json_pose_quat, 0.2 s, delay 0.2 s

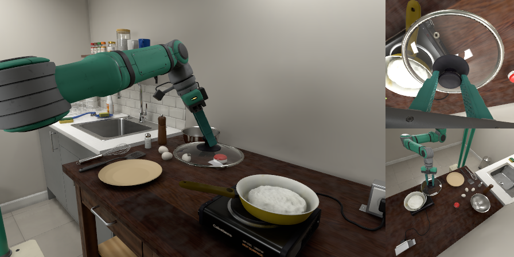R 467 563 236, 25 35 -90, -81 58 0, 44. Camera 933 3 459, -67 69 -25, 71 70 2
{"arm": {"position": [0.467, 0.563, 0.236], "rotation": [0.197, -0.446, 0.867, 0.103], "gripper": 0.044}}

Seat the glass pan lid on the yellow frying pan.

{"arm": {"position": [0.571, 0.577, 0.238], "rotation": [0.204, -0.404, 0.887, 0.094], "gripper": 0.034}}
